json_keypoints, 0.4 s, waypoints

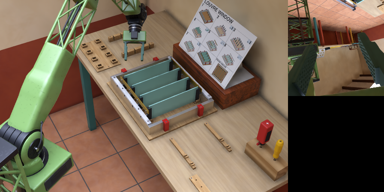R 767 -10 246, -69 -43 -58, 54 -84 -1, 68. Base. Camera -493 -952 1493, 59 42 -69, 57 -82 -1
{"arm": {"points": [849.8, 42.2, 314.7, 743.2, 27.2, 246.0, 790.2, -46.7, 245.0]}, "base": [0.0, 0.0, 0.000]}

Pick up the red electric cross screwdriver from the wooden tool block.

{"arm": {"points": [885.8, -101.5, 344.2, 813.9, -77.1, 241.5, 838.6, -161.1, 241.7]}, "base": [0.1, -0.1, 0.000]}
